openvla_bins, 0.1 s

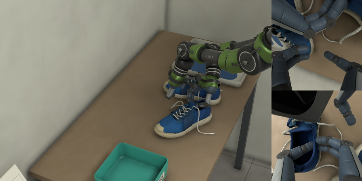R 235 65 1874, -57 80 17, -49 -50 71, 1, tips 0 -10 128, 12 6 129, -12 9 130. L 173 4 1928, 3 48 88, -60 71 -37, 34, tips 0 26 129, 12 -25 130, -12 -25 131. Base. Camera 1213, -1 -81 -59

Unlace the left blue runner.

128 128 128 128 128 128 1 128 128 128 128 128 128 128 128 128 129 126 126 128 128 128 70 128 128 128 128 128 128 128 128 128 128 128 128
